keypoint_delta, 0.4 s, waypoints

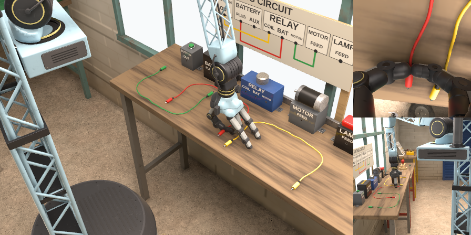R 103 1111 1172, -1 100 -3, 79 -1 -61, 0, tips 0 -14 157, 30 119 161, 0 7 159, -30 119 162. Base. Camera 1114, -5 66 75, 100 7 0

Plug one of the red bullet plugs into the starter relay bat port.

R500466501499501498500501500t500512493i500487508m500482489r500488508 B500500501
